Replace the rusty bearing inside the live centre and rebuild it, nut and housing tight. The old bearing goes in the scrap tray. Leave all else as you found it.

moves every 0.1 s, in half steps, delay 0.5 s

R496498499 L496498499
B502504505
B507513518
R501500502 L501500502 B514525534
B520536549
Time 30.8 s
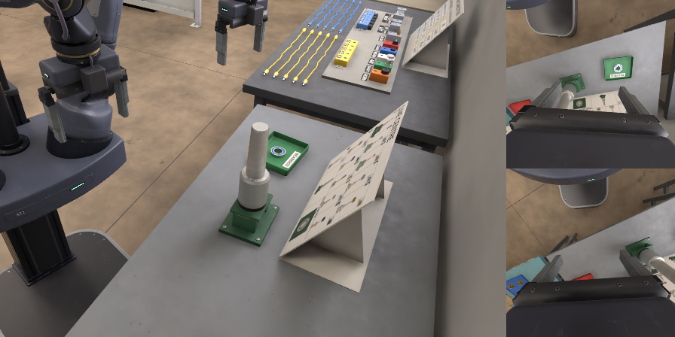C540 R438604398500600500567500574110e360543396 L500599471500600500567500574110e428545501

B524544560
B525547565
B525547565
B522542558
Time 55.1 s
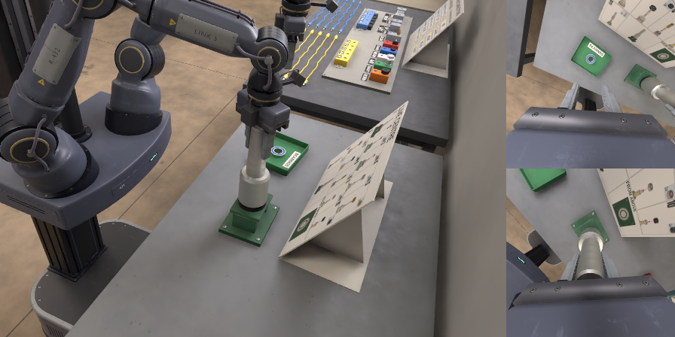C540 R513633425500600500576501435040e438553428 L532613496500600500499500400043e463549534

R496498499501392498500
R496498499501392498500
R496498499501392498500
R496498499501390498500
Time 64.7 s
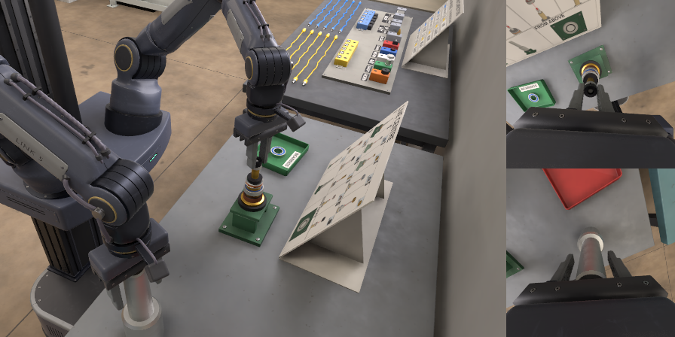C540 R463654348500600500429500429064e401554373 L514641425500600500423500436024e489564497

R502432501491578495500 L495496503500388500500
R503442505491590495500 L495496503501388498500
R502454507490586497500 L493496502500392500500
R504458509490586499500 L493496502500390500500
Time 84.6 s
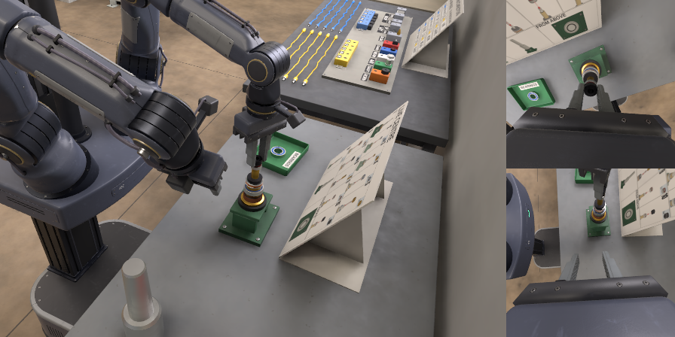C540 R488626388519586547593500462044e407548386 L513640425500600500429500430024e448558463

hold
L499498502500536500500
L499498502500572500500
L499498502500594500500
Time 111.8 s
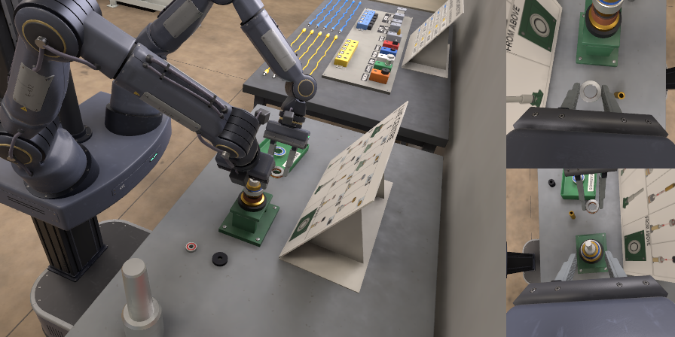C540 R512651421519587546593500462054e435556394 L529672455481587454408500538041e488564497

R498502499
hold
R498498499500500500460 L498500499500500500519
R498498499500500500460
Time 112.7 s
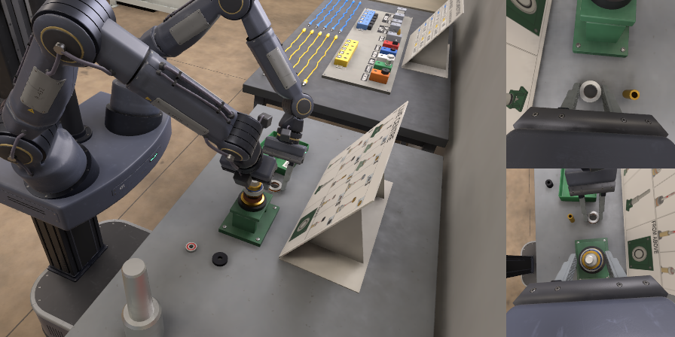C540 R514656426519587546593500462054e439558396 L530686456481587454407500538041e495572496

hold
hold
hold
hold
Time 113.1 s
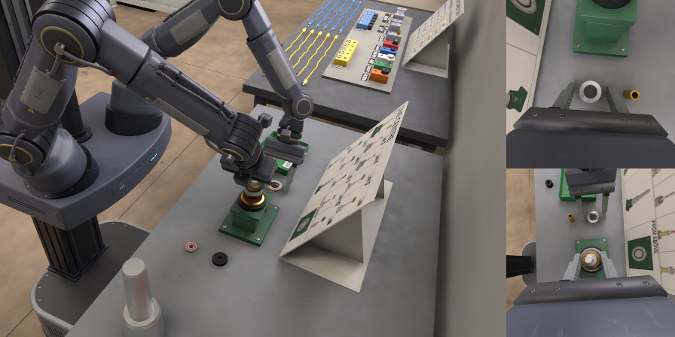C540 R514656426519587546593500462036e439558396 L530686456481587454407500538060e495572496

hold
R498490501 L498492501
R498476501 L498484501
R498454501 L498474499
R498436501 L498462499500500500505
R498424499 L498450499
R499424498 L498442499
R499430489 L497438497
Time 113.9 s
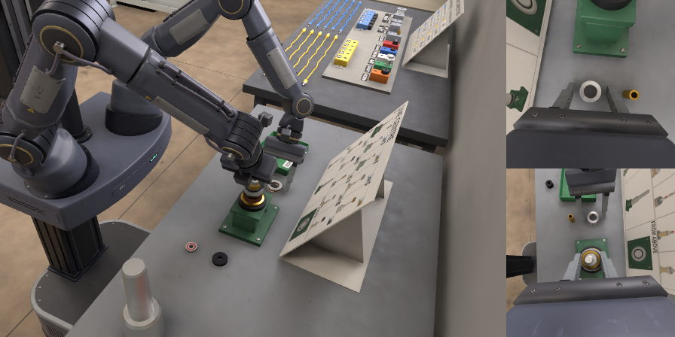C540 R514655426519587546593500462035e439558396 L530686456481587454407500538060e495572496

R498444477 L493442494
R500460458 L491446489
R501476440 L489452487
R500494434 L487458482
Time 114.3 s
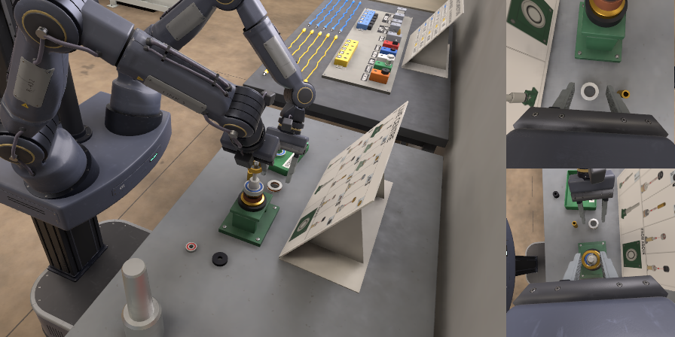C540 R514641426519587546593500462035e434554397 L530676456481587454407500538060e491567497

R500512434 L482460476
R499532437 L479466471
R500548442 L478472469
R501566444 L474476459
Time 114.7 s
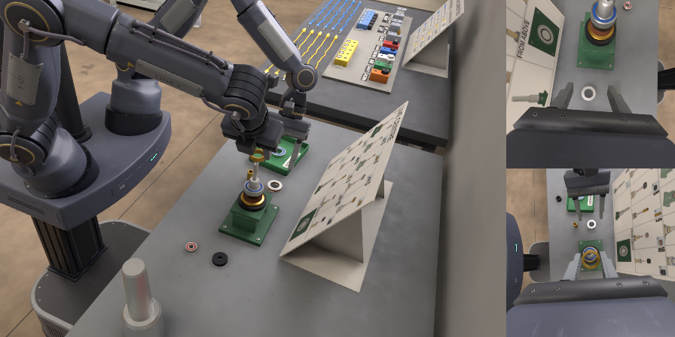C540 R514631421519587546593500462035e429552397 L529665455481587454407500538065e485561499

R500578448 L472478452
R499590452 L471482448
R500592458499502498500 L473488449
R498598462e534548462 L474496447
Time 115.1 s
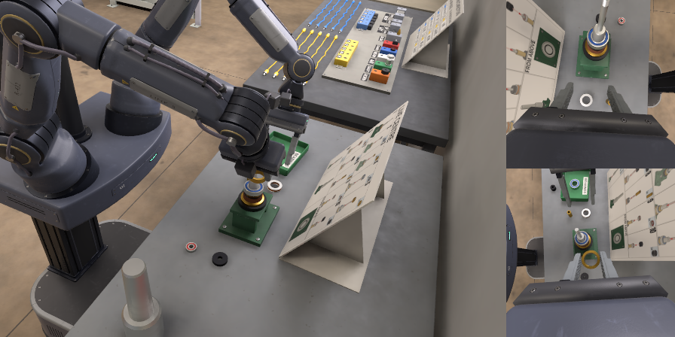C540 R514633407518587547593501462035e430554392 L525657450481587454407500538065e479557498

R499600468 L476502447
R498598477 L480510453
R500592485 L484516462
R500576494 L487522473
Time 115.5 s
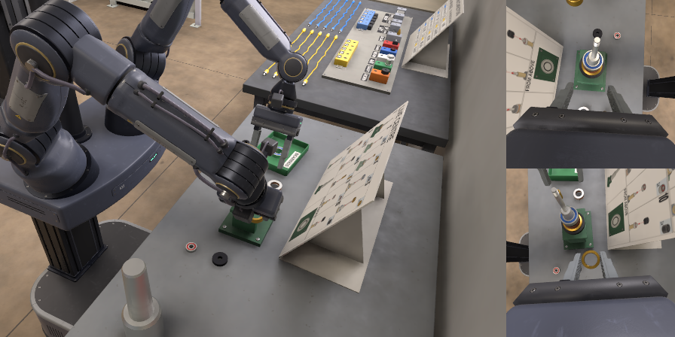C540 R514652394519586547593500462035e437561386 L519652438481587454407500538065e475554496

R499554498 L490524483
R498532499 L494520492
R498516501 L497514497
R499504502
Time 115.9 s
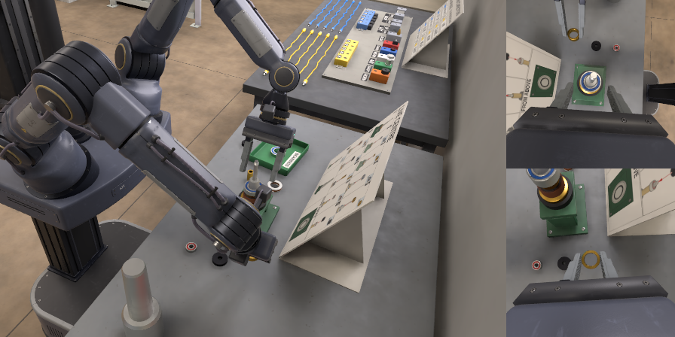C540 R514672388519586546592500462035e444571378 L515653428481587454407500538065e473555490

R498500501
hold
R498500501500500500519 L499498502498500499460
L499498502498500499460
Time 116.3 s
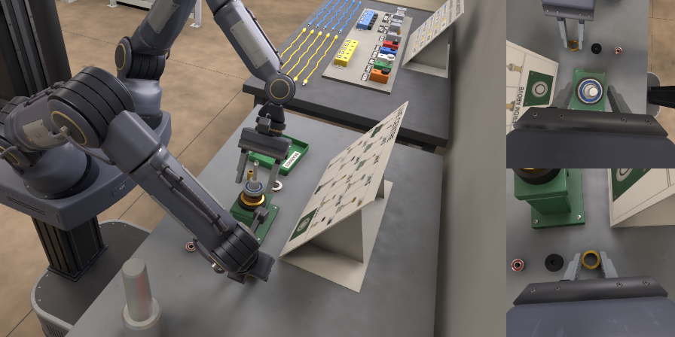C540 R514685387519586546592500462035e448579375 L513658424481587454407500538065e475557486

L498500501500500500460
hold
L498498501500500500460
L499498502500500500490
L499498502500500500490
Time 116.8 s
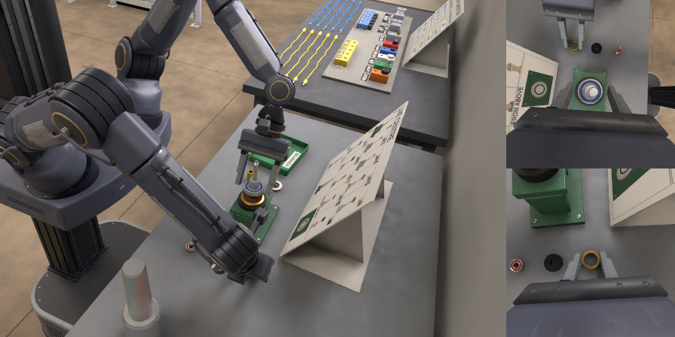C540 R514686387520586546592500462035e448580375 L513659424481587454407500538065e475557486

L498498501500500500490
L498498501
hold
hold
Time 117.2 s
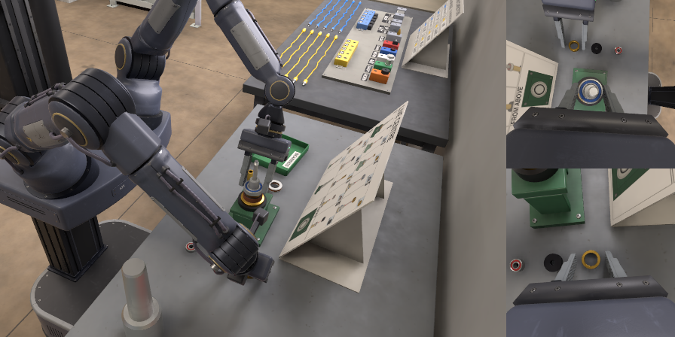C540 R514686387520587546592500462054e449580375 L513659424481587454407500538046e475557486

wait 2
R499492502 L499486502
R499482502 L499470502e486490498
R498470501 L498446501
R498460499 L498426501
R499448502 L499414502
R499438504 L499410502
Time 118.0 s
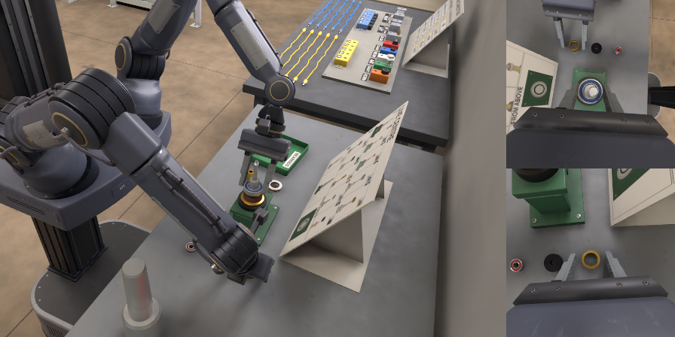C540 R514686387520587546592500462054e448580375 L513659424481587454407500538046e475557486

R496440507 L494422513
R494446513 L486438525
R493452519 L480458546
R491458523 L474478561
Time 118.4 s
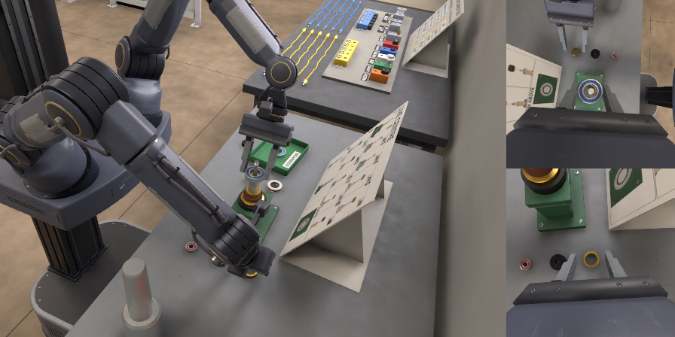C540 R514680387520586546592500462054e447576376 L513649424481587454407500538046e470554488

R490464528 L469498570
R487468532 L469516572
R485474537 L471538573
R483478543 L471556573
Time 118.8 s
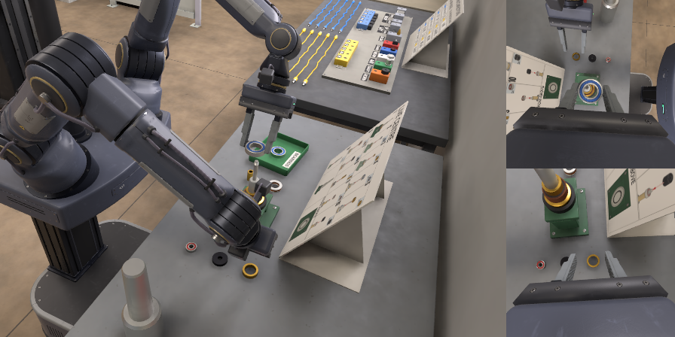C540 R513667389520587546592499462054e442569379 L511631427481587454407500538046e464549495

R486480550 L472570569
R486482556 L474578563
R489486559 L474586563
R495490559 L475586559
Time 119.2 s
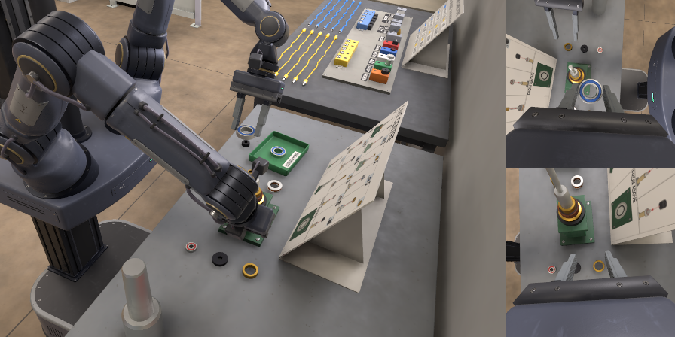C540 R512660394520587546592499462054e438563382 L506631441481587453407500538046e459545507

R504496559 L477590552
R511500557 L481592544
R516506553 L486594533
R517512549 L491592524
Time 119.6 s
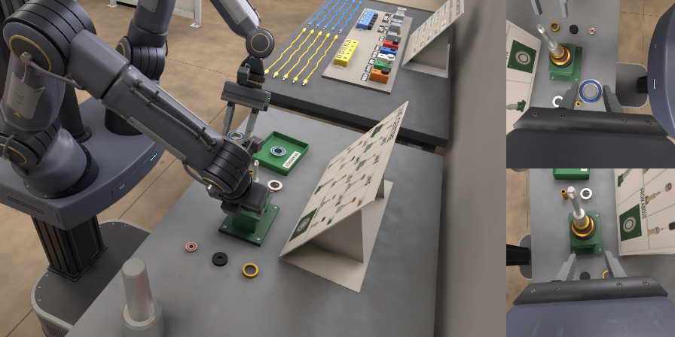C540 R509656406520587546592500461054e434559387 L500649457481586453407500538046e460545513

R514520539 L494578515e567546484
R509524527 L496556505
R502520513 L498532501
R499514504 L498514499
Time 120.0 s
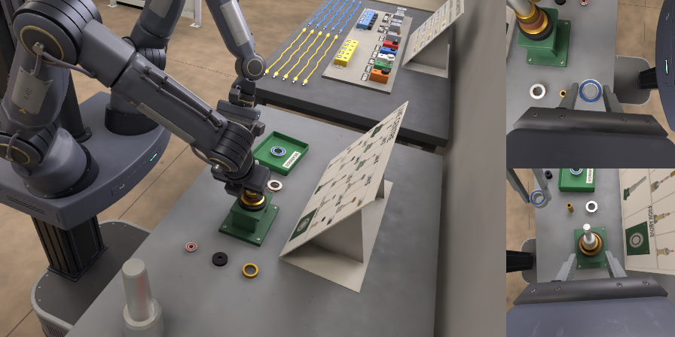C540 R510655417520587546592500462054e436557392 L496666467481586454407500538046e470549512

hold
L498500499
R498498499
R498498499500500500460 L498498499500500500519
